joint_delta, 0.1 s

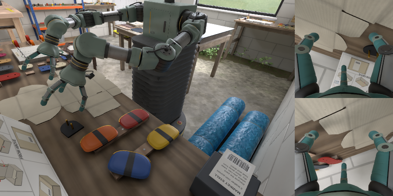R joints 82 28 -79 69 -138 79 162, 733 -182 859, 52 10 -85, 64 61 47, 135, tips 0 -76 147, 65 38 147, -65 38 147. L joints 75 15 -61 60 -152 88 148, 746 101 858, 50 -16 -85, -58 67 -46, 134, tips 0 75 147, 65 -37 146, -65 -37 146. Torso joints 262. Base. Camera 865 664 1242, -59 -55 -59, -71 70 6

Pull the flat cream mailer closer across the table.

R486502499508491490513501t500500501i500500500m500500500 L495507479510512480522499t500500500i500500500m500500500 B500500500
